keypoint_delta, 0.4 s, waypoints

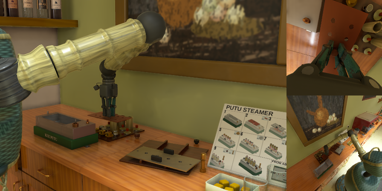R -172 387 1564, 0 100 0, 65 0 76, 17. Base. Camera 536, 0 19 98, 100 -1 0

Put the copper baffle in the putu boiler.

R356466531502501504493501492 B500500500
